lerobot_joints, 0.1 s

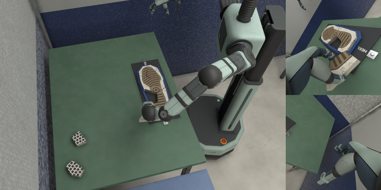R joints 155 44 44 127 58 -2 -15, 460 -217 211, -1 0 -100, 100 0 -1, 81, tips 13 -10 103, 18 89 104, 3 90 105, -11 90 102. L joints 128 42 -12 72 -40 -61 -89, 483 400 73, 1 -1 -100, -14 99 -1, 49, tips 12 -7 105, 20 -66 105, 5 -70 105, -8 -36 47. Torso joints 712. Base. Camera 478 1071 1178, 3 -58 -81, -100 -7 0
{"right_j1.pos": 155.4, "right_j2.pos": 44.2, "right_j3.pos": 43.8, "right_j4.pos": 127.2, "right_j5.pos": 58.1, "right_j6.pos": -1.8, "right_j7.pos": -14.8, "right_grip.pos": 100, "right_thumb_x.pos": 12.5, "right_thumb_y.pos": -10.4, "right_thumb_z.pos": 103.3, "right_index_x.pos": 17.8, "right_index_y.pos": 89.0, "right_index_z.pos": 104.3, "right_middle_x.pos": 3.3, "right_middle_y.pos": 89.6, "right_middle_z.pos": 105.3, "right_ring_x.pos": -10.5, "right_ring_y.pos": 89.9, "right_ring_z.pos": 102.2, "left_j1.pos": 128.2, "left_j2.pos": 41.9, "left_j3.pos": -12.5, "left_j4.pos": 71.9, "left_j5.pos": -39.8, "left_j6.pos": -60.8, "left_j7.pos": -88.7, "left_grip.pos": 61, "left_thumb_x.pos": 12.4, "left_thumb_y.pos": -6.7, "left_thumb_z.pos": 104.7, "left_index_x.pos": 19.7, "left_index_y.pos": -66.1, "left_index_z.pos": 105.5, "left_middle_x.pos": 5.1, "left_middle_y.pos": -70.1, "left_middle_z.pos": 105.4, "left_ring_x.pos": -8.2, "left_ring_y.pos": -35.6, "left_ring_z.pos": 47.4, "t1.pos": 712.2, "forward.pos": 0.0, "left.pos": 0.0, "turn_left.pos": 0.0}

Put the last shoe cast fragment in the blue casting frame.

{"right_j1.pos": 155.5, "right_j2.pos": 44.3, "right_j3.pos": 43.8, "right_j4.pos": 127.3, "right_j5.pos": 58.1, "right_j6.pos": -1.8, "right_j7.pos": -14.8, "right_grip.pos": 100, "right_thumb_x.pos": 12.5, "right_thumb_y.pos": -10.3, "right_thumb_z.pos": 103.3, "right_index_x.pos": 17.8, "right_index_y.pos": 89.0, "right_index_z.pos": 104.3, "right_middle_x.pos": 3.3, "right_middle_y.pos": 89.6, "right_middle_z.pos": 105.3, "right_ring_x.pos": -10.6, "right_ring_y.pos": 89.9, "right_ring_z.pos": 102.2, "left_j1.pos": 124.3, "left_j2.pos": 37.8, "left_j3.pos": -9.3, "left_j4.pos": 69.6, "left_j5.pos": -44.2, "left_j6.pos": -68.0, "left_j7.pos": -94.1, "left_grip.pos": 43, "left_thumb_x.pos": 13.0, "left_thumb_y.pos": -25.6, "left_thumb_z.pos": 102.8, "left_index_x.pos": 18.8, "left_index_y.pos": -55.7, "left_index_z.pos": 104.1, "left_middle_x.pos": 4.9, "left_middle_y.pos": -61.7, "left_middle_z.pos": 104.1, "left_ring_x.pos": -8.2, "left_ring_y.pos": -35.6, "left_ring_z.pos": 47.3, "t1.pos": 712.3, "forward.pos": 0.1, "left.pos": 0.0, "turn_left.pos": 0.0}
